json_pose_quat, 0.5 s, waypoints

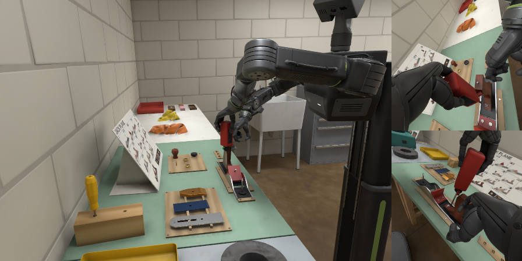R 380 -160 971, -19 29 -94, 84 54 0, 18, tips 14 18 90, 14 61 92, 6 37 62, -8 34 55, -18 33 50. L 456 -84 1053, -2 -4 -100, -79 61 -1, 35, tips 5 -15 103, 18 -61 105, 4 -63 106, -11 -62 103, -24 -58 92. Base. Camera 483 1016 1357, 10 -96 -27, -100 -9 -3
{"right": {"position": [0.380, -0.160, 0.971], "rotation": [0.153, -0.474, -0.863, -0.083], "gripper": 0.018, "thumb": [0.014, 0.018, 0.090], "index": [0.014, 0.061, 0.092], "middle": [0.006, 0.037, 0.062], "ring": [-0.008, 0.034, 0.055], "little": [-0.018, 0.033, 0.050]}, "left": {"position": [0.456, -0.084, 1.053], "rotation": [0.017, 0.442, -0.897, 0.014], "gripper": 0.035, "thumb": [0.005, -0.015, 0.103], "index": [0.018, -0.061, 0.105], "middle": [0.004, -0.063, 0.106], "ring": [-0.011, -0.062, 0.103], "little": [-0.024, -0.058, 0.092]}, "base": [0.000, 0.000, 0.000]}

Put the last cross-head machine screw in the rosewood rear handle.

{"right": {"position": [0.379, -0.160, 0.971], "gripper": 0.019, "thumb": [0.014, 0.018, 0.091], "index": [0.013, 0.060, 0.091]}, "left": {"position": [0.451, -0.085, 1.054], "rotation": [0.017, 0.443, -0.896, 0.015], "gripper": 0.020, "thumb": [0.015, -0.058, 0.084], "index": [0.017, -0.038, 0.097], "middle": [0.004, -0.049, 0.101], "ring": [-0.010, -0.056, 0.102], "little": [-0.023, -0.058, 0.091]}}
